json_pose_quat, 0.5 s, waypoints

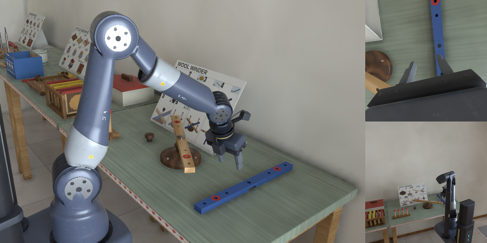R 488 -178 91, 41 1 -91, 0 -100 -1, 56. Base. Camera -358 -704 625, 70 60 -38, 66 -75 3
{"arm": {"position": [0.488, -0.178, 0.091], "rotation": [0.004, -0.978, 0.003, -0.210], "gripper": 0.056}, "base": [0.000, 0.000, 0.000]}

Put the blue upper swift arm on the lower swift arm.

{"arm": {"position": [0.490, -0.223, 0.042], "rotation": [-0.014, -0.974, 0.081, -0.209]}}
